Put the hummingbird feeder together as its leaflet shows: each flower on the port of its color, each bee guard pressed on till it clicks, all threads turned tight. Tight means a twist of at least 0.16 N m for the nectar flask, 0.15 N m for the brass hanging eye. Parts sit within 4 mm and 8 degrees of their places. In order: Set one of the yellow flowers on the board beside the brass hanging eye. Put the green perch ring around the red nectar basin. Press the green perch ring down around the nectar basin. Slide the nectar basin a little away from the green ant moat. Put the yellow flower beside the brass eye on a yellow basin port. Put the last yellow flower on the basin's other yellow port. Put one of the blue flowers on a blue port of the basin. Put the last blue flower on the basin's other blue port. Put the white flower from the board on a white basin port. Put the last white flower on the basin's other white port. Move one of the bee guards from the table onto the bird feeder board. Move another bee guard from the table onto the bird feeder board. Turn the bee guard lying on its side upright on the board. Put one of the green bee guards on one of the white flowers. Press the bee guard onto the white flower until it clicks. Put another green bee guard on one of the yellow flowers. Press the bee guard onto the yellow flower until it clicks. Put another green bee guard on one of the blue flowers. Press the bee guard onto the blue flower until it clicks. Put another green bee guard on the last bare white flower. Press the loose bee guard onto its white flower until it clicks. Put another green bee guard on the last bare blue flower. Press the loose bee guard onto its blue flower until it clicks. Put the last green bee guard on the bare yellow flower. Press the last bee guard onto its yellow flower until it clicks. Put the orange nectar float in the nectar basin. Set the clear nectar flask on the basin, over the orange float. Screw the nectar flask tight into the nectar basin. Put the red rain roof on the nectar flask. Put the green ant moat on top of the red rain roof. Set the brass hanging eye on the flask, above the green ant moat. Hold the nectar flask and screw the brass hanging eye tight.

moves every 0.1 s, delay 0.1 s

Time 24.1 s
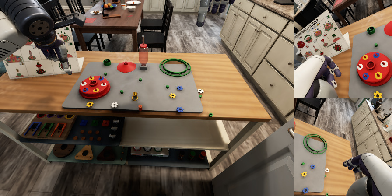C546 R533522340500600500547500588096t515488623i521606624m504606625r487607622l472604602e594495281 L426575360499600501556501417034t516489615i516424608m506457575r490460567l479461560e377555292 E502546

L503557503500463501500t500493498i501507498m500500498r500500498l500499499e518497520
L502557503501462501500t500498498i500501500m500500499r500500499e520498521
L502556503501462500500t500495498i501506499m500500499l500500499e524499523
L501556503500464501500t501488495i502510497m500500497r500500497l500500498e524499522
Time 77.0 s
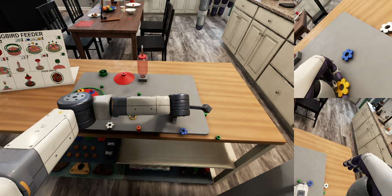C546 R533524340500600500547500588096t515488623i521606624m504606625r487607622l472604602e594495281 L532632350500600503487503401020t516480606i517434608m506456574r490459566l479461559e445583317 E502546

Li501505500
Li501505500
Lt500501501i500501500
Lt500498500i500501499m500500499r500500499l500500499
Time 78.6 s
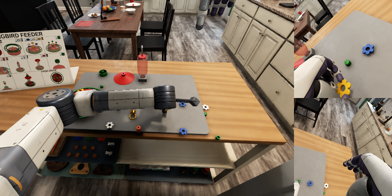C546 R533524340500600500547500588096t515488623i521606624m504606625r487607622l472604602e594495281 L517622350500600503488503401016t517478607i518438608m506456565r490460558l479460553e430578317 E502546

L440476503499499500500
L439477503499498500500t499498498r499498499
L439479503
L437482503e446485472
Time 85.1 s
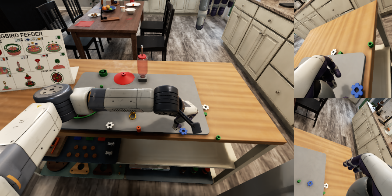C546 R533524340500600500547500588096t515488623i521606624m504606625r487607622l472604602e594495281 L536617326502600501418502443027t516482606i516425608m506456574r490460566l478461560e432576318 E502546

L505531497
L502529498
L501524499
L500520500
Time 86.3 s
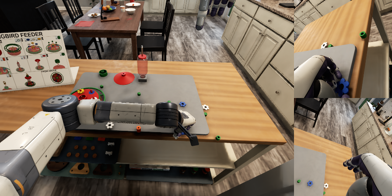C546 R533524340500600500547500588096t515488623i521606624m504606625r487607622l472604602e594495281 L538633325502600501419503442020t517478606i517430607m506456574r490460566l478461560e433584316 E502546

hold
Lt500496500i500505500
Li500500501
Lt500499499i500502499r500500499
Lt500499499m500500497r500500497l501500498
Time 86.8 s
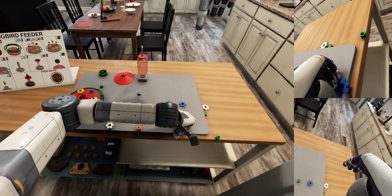C546 R533524340500600500547500588096t515488623i521606624m504606625r487607622l472604602e594495281 L538632325502600501419503442015t517476607i517434608m506456574r490460566l478461560e433584316 E502546

L500501500t501498499i501504498
Lm500500497r500500497l501500497
L500500500m500500497r500500497
L500496500t499498499m500500497l500500498
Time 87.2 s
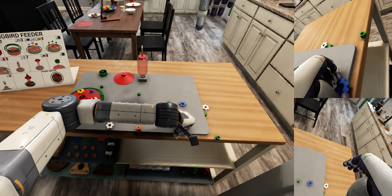C546 R533524340500600500547500588096t515488623i521606624m504606625r487607622l472604602e594495281 L538633325502600501419503442015t518475606i518434607m506456571r490460563l479461557e433584316 E502546

L498492501i500504499m500500497r500499498l500499498
L491487505500498500500m500500497r500499498
L480483510500495500500
L464479517500492500500r500499498l500499499
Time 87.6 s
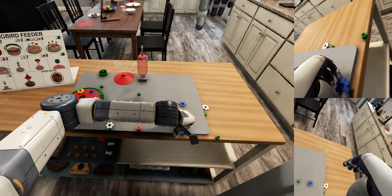C546 R533524340500600500547500588096t515488623i521606624m504606625r487607622l472604602e594495281 L537630326502600501419503441014t517474606i517434608m506456567r490459560l479460555e432583316 E502546

L452477522500489500500
L445476526500487500500l500500499e454481494
L443476527500487500500r500499499
L444477527500487500500t500498499i501505498m500499499l501500499
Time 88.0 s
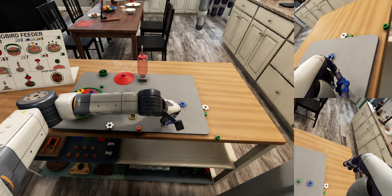C546 R533524340500600500547500588096t515488623i521606624m504606625r487607622l472604602e594495281 L518620335502600502429503429014t517474606i517434608m506456566r490459559l478459554e413576314 E502546

L443478528500487501500r500499499
L443479528500487501500
L442481528500487501500i501505499m500500499e461483481
L442484527499487500500e463485479
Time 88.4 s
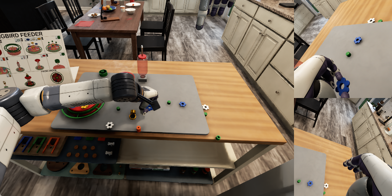C546 R533524340500600500547500588096t515488623i521606624m504606625r487607622l472604602e594495281 L499613345502600503441503419014t517474606i517434607m506455565r490458558l479459553e401571309 E502546

L441485528500487500500e466485478
L441487528500487500500
L441489529500487500500
L441494529500487500500
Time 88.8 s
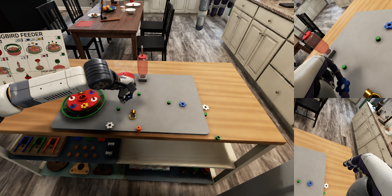C546 R533524340500600500547500588096t515488623i521606624m504606625r487607622l472604602e594495281 L476607356501600503456503410014t517474606i518434608m506455565r490458558l479459553e387566301 E502546

L440498529500487501500
L440503528500486501500
L440508529500486501500e485495484
L443515528500487500500
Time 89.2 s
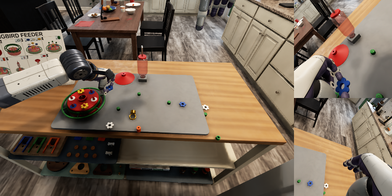C546 R533524340500600500547500588096t515488623i521606624m504606625r487607622l472604602e594495281 L453606367501600502472502404014t517474606i518434608m506455565r490458558l479459553e379565293 E502546

L445520527500487500500
L453524522500488500500
L463523517501491501500
L480516510501495501500
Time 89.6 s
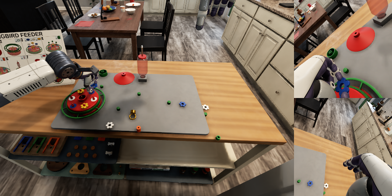C546 R533524340500600500547500588096t515488623i521606624m504606625r487607622l472604602e594495281 L432612377501600502489502401014t517474606i518434608m506455565r490458558l479459553e375565288 E502546

L491507504
hold
hold
hold
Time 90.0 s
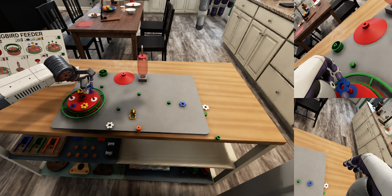C546 R533524340500600500547500588096t515488623i521606624m504606625r487607622l472604602e594495281 L426616380500600503494503400014t517474606i518434608m506455565r490458558l479459553e375566287 E502546

L501501498
L502503496
L501507497
L501510498
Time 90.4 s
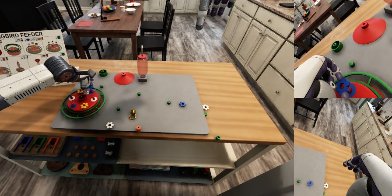C546 R533524340500600500547500588096t515488623i521606624m504606625r487607622l472604602e594495281 L427617379500600503494503400014t517474606i518434608m506455565r490458558l479459553e374567287 E502546

L500513500
L500513500
L500509500
hold
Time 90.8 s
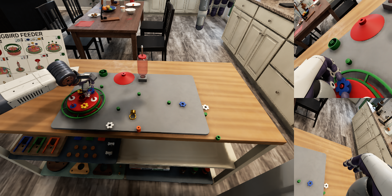C546 R533524340500600500547500588096t515488623i521606624m504606625r487607622l472604602e594495281 L427622379500600503494503400014t517474606i518434608m506455565r490458558l479459553e375568287 E502546

hold
hold
Lt500499500i500503499
L500500500t501500500i500501500
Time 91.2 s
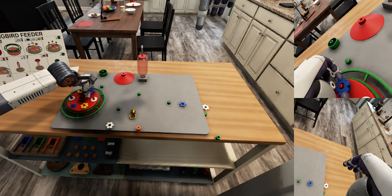C546 R533524340500600500547500588096t515488623i521606624m504606625r487607622l472604602e594495281 L427622379500600503494503400014t517474606i518434608m506455565r490458558l479459553e375568287 E502546

Lt500502500i500498500
Lt499505501i500496500
Lt499507500i500493499m500501502r500500502l500500502
Lt499507500i499494499m500501505l500502503
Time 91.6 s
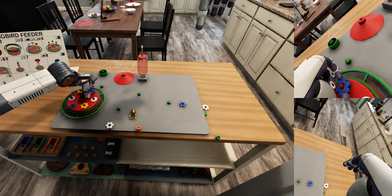C546 R533524340500600500547500588096t515488623i521606624m504606625r487607622l472604602e594495281 L427622379500600503494503400021t517478607i517430608m506456565r490458558l479459553e375568287 E502546

Lm500500506r500503504l501502503
Lt498503499i499499500m500500506r500502504l500502503
L500493500500500499500t499502499m500500505r500502504
L500480500t500501499i500501500r500500502l500500502
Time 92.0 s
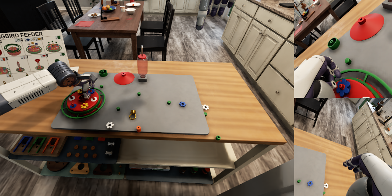C546 R533524340500600500547500588096t515488623i521606624m504606625r487607622l472604602e594495281 L427622379500600502494502400027t516483606i516426608m506456572r490460563l479462557e375568287 E502546

L498471489501503500500t501499500r500500502
L494473470501509500500t501497500r500500502l501500502
L489484450502513500500
L487491437502516499500t500498500
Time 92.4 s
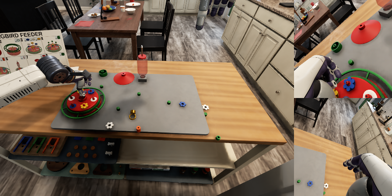C546 R533524340500600500547500588096t515488623i521606624m504606625r487607622l472604602e594495281 L425613372500600504487504401025t517481606i516427608m506456574r490460565l479462559e371565283 E502546

L486498431502518499500l500499500
L486503430502519499500l500499500
L488509435502518499500
L490514443501515499500
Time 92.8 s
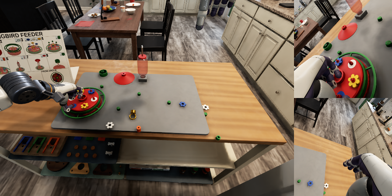C546 R533524340500600500547500588096t515488623i521606624m504606625r487607622l472604602e594495281 L420612344502600508462508408023t517480606i516427608m506456574r490460566l479461559e358556253 E502546

L493513461500511499500
L496509480
L499503495500502499500
hold
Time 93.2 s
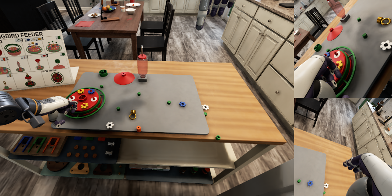C546 R533524340500600500547500588096t515488623i521606624m504606625r487607622l472604602e594495281 L418616334504600508453509412023t517480606i516427608m506456574r490460566l479461559e357552244 E502546

hold
hold
B500500505
B500500514
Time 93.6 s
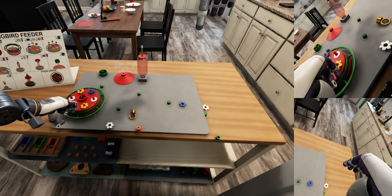C546 R533524340500600500547500588096t515488623i521606624m504606625r487607622l472604602e594495281 L418616333504600508453509412023t517480606i516427608m506456574r490460566l479461559e357552243 E502546

B500500526
B500500537
B500500547
B500500556
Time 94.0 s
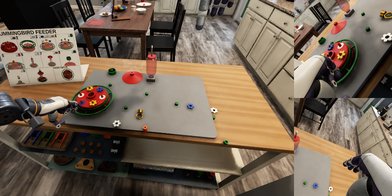C546 R533524340500600500547500588096t515488623i521606624m504606625r487607622l472604602e595495279 L418616333504600508453509412023t517480606i516427608m506456574r490460566l479461559e357552246 E502546

L500500500 B500500563
B500500570
B500500576
B500500581
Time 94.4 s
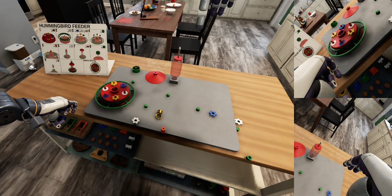C546 R533524340500600500547500588096t515488623i521606624m504606625r487607622l472604602e594495281 L418616333504600508453509412023t517480606i516427608m506456574r490460566l479461559e357552243 E502546

B500500584
B500500585
B500500585
B500500583
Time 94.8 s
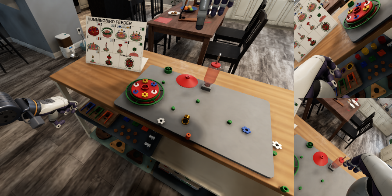C546 R533524340500600500547500588096t515488623i521606624m504606625r487607622l472604602e596495278 L418616333504600508453509412023t517480606i516427608m506456574r490460566l479461559e358552248 E502546

B500500579
B500500576
B500500571
B500500563
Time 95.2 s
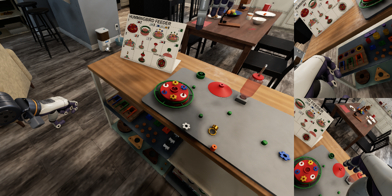C546 R533524340500600500547500588096t515488623i521606624m504606625r487607622l472604602e594495281 L418616333504600508453509412023t517480606i516427608m506456574r490460566l479461559e357552243 E502546

B500500555
B500500545
B500500536
B500500526
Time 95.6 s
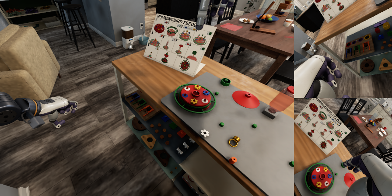C546 R533524340500600500547500588096t515488623i521606624m504606625r487607622l472604602e595495280 L418616333504600508453509412023t517480606i516427608m506456574r490460566l479461559e358552245 E502546

B500500515
hold
hold
hold
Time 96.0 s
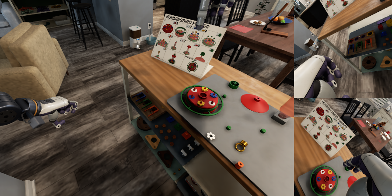C546 R533524340500600500547500588096t515488623i521606624m504606625r487607622l472604602e594495281 L418616333504600508453509412023t517480606i516427608m506456574r490460566l479461559e357552243 E502546

hold
hold
E499500
E484499
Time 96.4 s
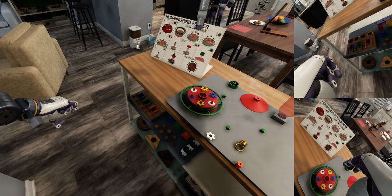C546 R533524340500600500547500588096t515488623i521606624m504606625r487607622l472604602e594495281 L418616333504600508453509412023t517480606i516427608m506456574r490460566l479461559e357552243 E502546

E455497
E420494
E395492
E387491
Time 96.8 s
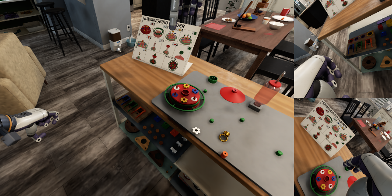C545 R512524345500600500529500596096t515488623i521606624m504606625r487607622l472604602e582496298 L399616316503600509471509405023t517480606i516427608m506456574r490460566l479461559e357552216 E491545

E400492
E431495
hold
hold
